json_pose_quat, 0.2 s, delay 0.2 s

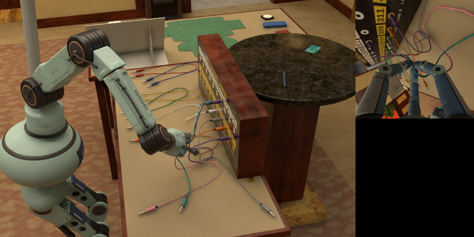R 457 -254 139, 44 63 -64, -79 -7 -61, 4, tips 0 -17 147, 8 0 145, -6 2 144. Base. Camera 280 -1404 1085, 11 80 -58, 98 -17 -4
{"arm": {"position": [0.457, -0.254, 0.139], "rotation": [0.422, -0.732, 0.536, 0.008], "gripper": 0.004, "thumb": [0.000, -0.017, 0.147], "index": [0.008, 0.000, 0.145], "middle": [-0.006, 0.002, 0.144]}, "base": [0.000, 0.000, 0.000]}

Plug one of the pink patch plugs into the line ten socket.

{"arm": {"position": [0.529, -0.281, 0.118], "rotation": [0.448, -0.562, 0.692, -0.066], "gripper": 0.002, "thumb": [0.000, -0.015, 0.146], "index": [-0.005, -0.001, 0.138], "middle": [0.007, -0.002, 0.137]}}
